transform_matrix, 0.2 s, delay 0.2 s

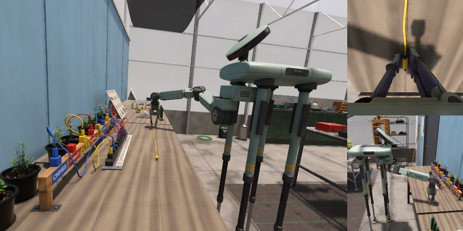R 607 -498 839, 0 -2 -100, 100 1 0, 19. Base. Camera 654 966 1174, -14 -98 -16, -99 13 8
matrix: -0.011 1.000 0.000 0.607 1.000 0.011 -0.018 -0.498 -0.018 0.000 -1.000 0.839; gripper: 0.019
base: 0.000 0.000 0.000

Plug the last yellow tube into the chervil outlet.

matrix: -0.011 1.000 0.000 0.608 1.000 0.011 -0.018 -0.498 -0.018 0.000 -1.000 0.840; gripper: 0.000
